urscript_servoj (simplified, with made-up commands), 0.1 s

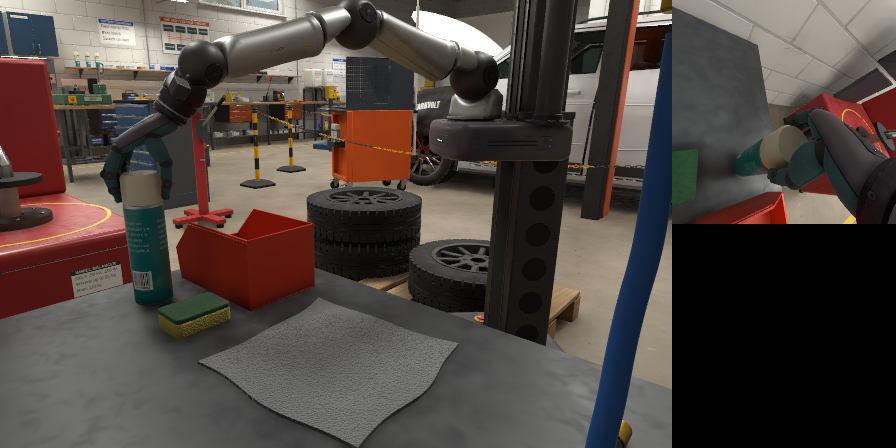R joints -27 74 20 33 136 -44 -139, 737 395 194, 0 0 -100, 99 17 0, 56, tips 15 11 124, 22 83 125, 4 82 125, -12 75 122, -28 77 109. Torso joints 583. Camera 430 1182 346, -3 -97 -26, -100 3 0
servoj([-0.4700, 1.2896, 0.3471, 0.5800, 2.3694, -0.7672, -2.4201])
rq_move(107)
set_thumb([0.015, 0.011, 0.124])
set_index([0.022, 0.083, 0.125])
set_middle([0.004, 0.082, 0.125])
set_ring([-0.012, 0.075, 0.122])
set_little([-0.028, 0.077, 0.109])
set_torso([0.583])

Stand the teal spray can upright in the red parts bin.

servoj([-0.4695, 1.2843, 0.3480, 0.5826, 2.3696, -0.7697, -2.4208])
rq_move(146)
set_thumb([0.018, 0.048, 0.115])
set_index([0.021, 0.059, 0.121])
set_middle([0.005, 0.069, 0.122])
set_ring([-0.012, 0.074, 0.122])
set_little([-0.027, 0.076, 0.109])
